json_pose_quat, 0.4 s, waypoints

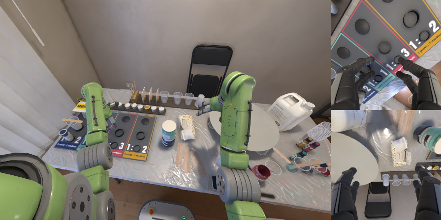R 549 -169 306, 35 2 -94, 0 100 2, 126, tips 18 -74 147, 18 74 147, -18 74 147, -18 -74 147. L 504 412 161, 1 0 -100, -75 -66 0, 51, tips 18 34 146, 18 -33 146, -18 -33 146, -18 33 146. Base. Camera 103 15 797, 66 9 -75, 14 -99 0
{"right": {"position": [0.549, -0.169, 0.306], "rotation": [0.175, 0.000, 0.984, 0.008], "gripper": 0.126, "thumb": [0.018, -0.074, 0.147], "index": [0.018, 0.074, 0.147], "middle": [-0.018, 0.074, 0.147], "ring": [-0.018, -0.074, 0.147]}, "left": {"position": [0.504, 0.412, 0.161], "rotation": [0.001, -0.911, 0.413, -0.003], "gripper": 0.051, "thumb": [0.018, 0.034, 0.146], "index": [0.018, -0.033, 0.146], "middle": [-0.018, -0.033, 0.146], "ring": [-0.018, 0.033, 0.146]}, "base": [0.000, 0.000, 0.000]}

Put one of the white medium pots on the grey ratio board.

{"right": {"position": [0.554, -0.171, 0.303], "rotation": [0.173, 0.000, 0.985, 0.009]}, "left": {"position": [0.508, 0.410, 0.160], "rotation": [-0.002, -0.913, 0.408, 0.000], "gripper": 0.052, "thumb": [0.018, 0.034, 0.147], "index": [0.018, -0.034, 0.146], "middle": [-0.018, -0.034, 0.146], "ring": [-0.018, 0.034, 0.146]}, "base": [0.073, -0.001, 0.000]}
